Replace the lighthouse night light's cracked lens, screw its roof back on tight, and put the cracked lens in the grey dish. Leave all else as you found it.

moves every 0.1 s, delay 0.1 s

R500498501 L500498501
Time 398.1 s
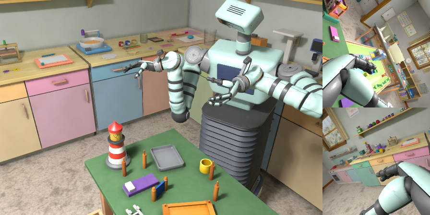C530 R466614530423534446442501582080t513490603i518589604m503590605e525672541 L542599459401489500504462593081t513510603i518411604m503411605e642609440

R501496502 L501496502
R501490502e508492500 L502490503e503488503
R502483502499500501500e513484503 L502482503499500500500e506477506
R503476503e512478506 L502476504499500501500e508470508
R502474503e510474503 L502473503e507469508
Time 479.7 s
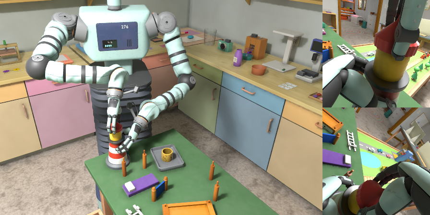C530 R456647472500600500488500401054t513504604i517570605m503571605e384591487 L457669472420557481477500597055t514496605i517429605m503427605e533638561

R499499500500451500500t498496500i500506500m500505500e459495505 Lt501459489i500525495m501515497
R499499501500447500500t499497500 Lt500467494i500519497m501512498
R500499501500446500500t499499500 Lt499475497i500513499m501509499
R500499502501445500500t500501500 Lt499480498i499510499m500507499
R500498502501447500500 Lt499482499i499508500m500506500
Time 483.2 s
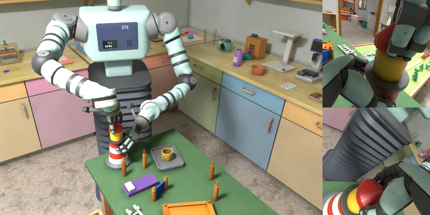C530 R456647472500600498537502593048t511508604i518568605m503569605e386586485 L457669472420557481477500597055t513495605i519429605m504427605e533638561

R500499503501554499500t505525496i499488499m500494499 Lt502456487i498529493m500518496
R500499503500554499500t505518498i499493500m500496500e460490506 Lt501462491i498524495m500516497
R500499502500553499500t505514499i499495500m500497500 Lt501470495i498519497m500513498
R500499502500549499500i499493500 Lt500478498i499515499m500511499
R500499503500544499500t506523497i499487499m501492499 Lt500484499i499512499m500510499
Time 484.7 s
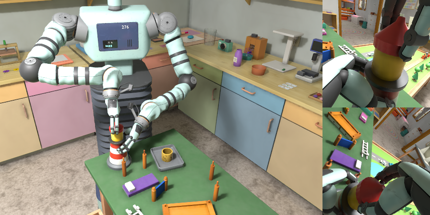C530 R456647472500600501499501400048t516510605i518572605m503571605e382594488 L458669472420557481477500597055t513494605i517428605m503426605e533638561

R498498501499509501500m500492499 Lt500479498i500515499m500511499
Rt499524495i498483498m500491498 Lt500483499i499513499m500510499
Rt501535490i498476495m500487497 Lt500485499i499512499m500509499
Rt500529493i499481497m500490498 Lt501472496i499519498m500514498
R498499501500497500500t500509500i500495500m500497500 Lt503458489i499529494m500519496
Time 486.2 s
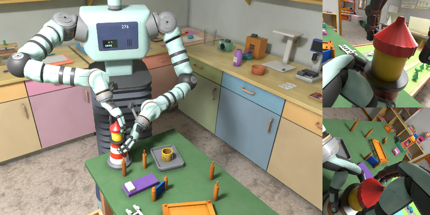C530 R457648472498600500573501432064t513500605i518577605m504577605e367589490 L458669472420557481477500597056t513495605i518428605m503426605e534637561

R498497500501452499500 Lt503464492i499524496m501516497
R499496499500453499500 Lt504454486i499531493m500520496
R500496500500453499500 Lt504454486i499531493
R500497501501451499500
R499498501501449499500 Lt504455487m501520496
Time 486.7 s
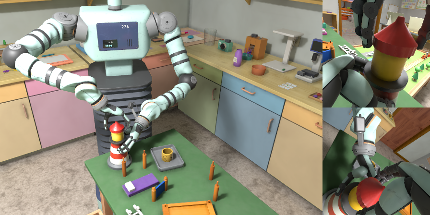C530 R457648472498600499597502526062t513502605i517577605m504577605e371584488 L458669472420557481477500597055t513494604i518428605m503426605e534637561

R500498502501448499500 Lt503460490i499527495m501518497
R500498502500448500500 Lt503468494i499522497m501515498
R499498501500448500500 Lt502476497i499517498m501512498
R499498501500448501500 Lt501483499i499512499m501510499
R499499501499448501500 Lt501486499i500511499m501509499
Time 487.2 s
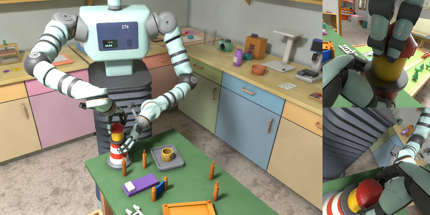C530 R457648472501600500532499595062t513502605i517577605m504577605e394588486 L458669472420557481477500597056t513495605i518428605m503426605e534637561

R498499501499448501500 Lt501481499i500513500m501510499
R498498501499448501500e541492505 Lt502469495i499521498m501514498
R498498500499448501500 Lt504455487i499530493m501519496
R498498500498463501500 Lt504454486i499531493m500520496
R499498500498485501500
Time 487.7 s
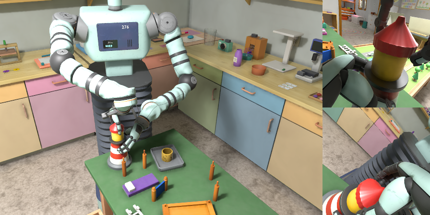C530 R457648472501600501447500585062t513502605i517577605m504577605e411586488 L458669472420557481477500597055t513495604i518428605m503426605e534638561

R498498500499497501500 Li499532493
Lt504456487i499530493
R498499501m500499500 Lt503463491i499526495m501517497
R498499501500502500500t500506500i500494500m500493500 Lt502471495i498520497m501514498
R498499501500505500500t500511500i500489500m500489500 Lt501479498i499515499m501511499
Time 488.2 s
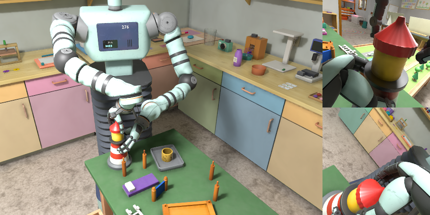C530 R457647472500600500436500577062t513502605i517577605m504576605e413585488 L458669472420557481477500597055t513495605i518428605m503426605e534638561

R498498501499509500500t500507500i500496500m500498500 Lt501484499i499511499m501509499
R498498502499513500500t501521498i500488499m500495499 Lt501485499
R499499502500526499500t503537491i499478496m500489497 Lt502477497i499516498m500512498
R499499502500542499500t504543486i499473494m500485496 Lt503463492i499525496m500516497
R499498503500552499500 Lt504454487i499531493m500520496
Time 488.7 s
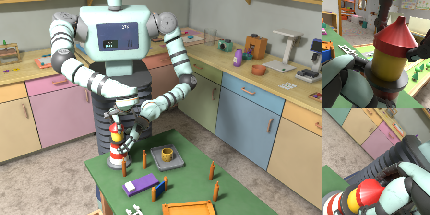C530 R456648472500600499465501594048t513509605i518570605m503570605e406586487 L458669472420557481477500597056t513495604i518428605m503426605e533638561

R500498503500555499500t504544484i499470492m501483496 Lt504454486i499531493
R501498503500555499500e453504498
R502499503500554499500t502541486i499473494m501485497
R502499502500554499500t501535490i498478496m500489498 Lt503459489i498528494m501518496
R503499501500555499500t500528494i498484498m500492499e457495505 Lt502466493i498523496m501515497
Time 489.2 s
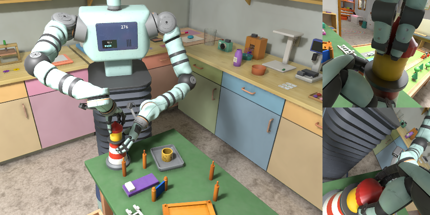C530 R456648472499600498554502584047t514508605i519569605m504569605e385588486 L457669472420557481477500597054t513494605i519428605m503426605e533638561

R503499501500555499500t499520497i498490499m500495499 Lt501474496i499518498m500512498
R503500500500554499500t499515499i499493500m501497500 Lt500481498i499513499m500510499
R503500500500551499500t499514499 Lt499486499i499510499m500508499
R503500501500546499500t499521497i499490499m500495499e490493502 Lt499484499i499511499m500509499
R504500501500545499500t501534493i499483497m500491498e491523507 Lt499475497i499516498m500511498
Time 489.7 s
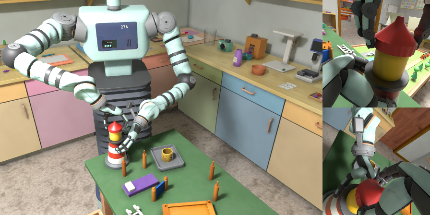C530 R456647472499600499600501490050t513506605i518568606m504568605e366579488 L457669472420557481477500597056t514496604i518428605m503427605e533638560

R503500499500549500500t504547484i499474493m500486496e498536508 Lt501460491i499524496m500515497
R502500497499554500500t506547484i499474493 Lt502451486i499529494m500517496
R503499498498556499500t507548483i499473492m501485496
R503499498498549500500t508546484i498474493 Li498529493m501517496
R503499498498528500500t509542487i498477494m500487497 Lt502452486
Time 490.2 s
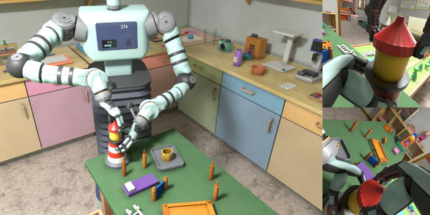C530 R456648473500600501550501413047t508508604i519567605m504568605e372594490 L457669472420557481477500597054t514496604i519430605m503428605e533637560

Rt511535492i498483497m500489498 Lt502454487i498528494
Rt513527496i498488498m500492499 Lt501461491i499523495m500514497
R500498498499501501500t513520498i498493499m500495499 Lt501469495i499518497m500512498
Rt512515499i497496500m500496500 Lt500474497i499514498m500509498
Rt507510500i499497500m500498500 Lt500484499i499509499m500506499
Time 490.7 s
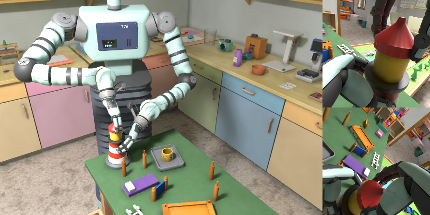C530 R456648472500600500536500407049t509506604i518568605m504568605e374595490 L457669472420557482478500598055t513497604i518430605m504428605e534637560

R502498499500499501500t500503500i500499500m500499500 Lt500496500i500502500m500502500
R502499499t498500500i501500500m500501500 Lt500501500i500499500m500499500
R502499499499499501500t499500500i501501500m500502500
R501499500499499501500t501501500i501502500m500503500 Lt499500500i500498500m500498500
R501499500500499501500t501502500i500503500m500503500 Lt499500500i500497500m500497500
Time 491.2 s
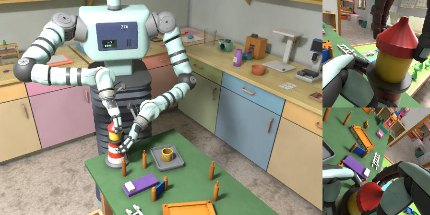C530 R457648472500600500538499408055t506501604i518568605m504569605e373595490 L457669472420557482477500597060t514500604i519428605m504427605e533637560

R500495499500498501500t503498500i500507500m500507500 L503497501t499504500i500493500m500493500
R500483499500498501500t505495500i499511500m500511500 L511491503t499507499i499489500m500489500
R498471499500496501500t506494500i499511500m500511500 L521484505t499508499i499489500m500489500e524490502
R492461500500490501500t505497501i499506500m500506500 L529478507t499504500i499494500m500494500e532485503
R483459501500486501500t502501501m500501500 L533474509t500500501m500499500e535481506
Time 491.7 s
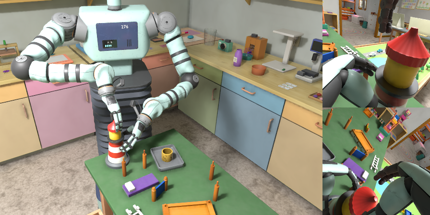C530 R456639472500600500544500410075t512494604i518581606m504582606e370588489 L464665474420557481477500597081t513509603i518415605m504414605e542634562

R471467501500485501500 L534473510e536478507
R464478501500486500500 L533474510t500498501e534476507
R466488500500488500500 L527479508e527478506
R476493499500492500500 L519484505e519483503
R488497500 L510492502
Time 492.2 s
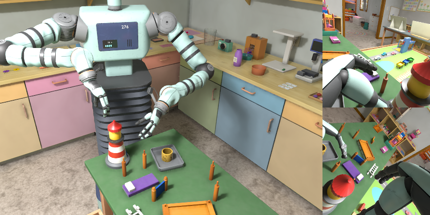C530 R441626472500600499565499424073t513496605i518582606m504582606e350578496 L481652478420558481477500597081t513508604i518415605m504415605e558623566

R497499500501499501500
hold
R500499501500500500500
hold
hold
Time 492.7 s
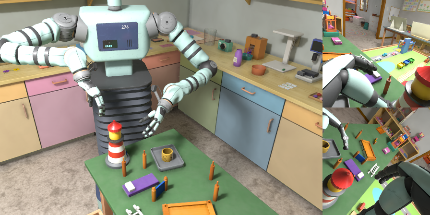C530 R439626471500600500566500425073t513496605i518582606m504582606e349578496 L482651478420557481477500597080t513507604i518415605m504415605e559622566

L499498501
hold
hold
hold
hold
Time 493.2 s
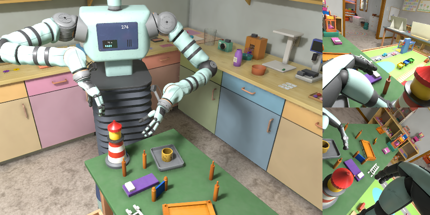C530 R439626471500600500566500425073t513496605i518582606m504582606e349578496 L482651478420557481477500597080t513507604i518415605m504415605e559622566

hold
hold
hold
hold
hold
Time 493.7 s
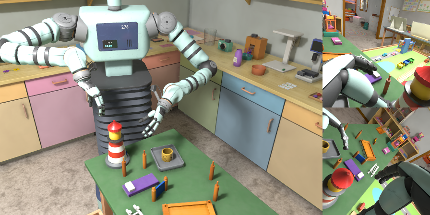C530 R439626471500600500566500425073t513496605i518582606m504582606e349578496 L482651478420557481477500597080t513507604i518415605m504415605e559622566

done
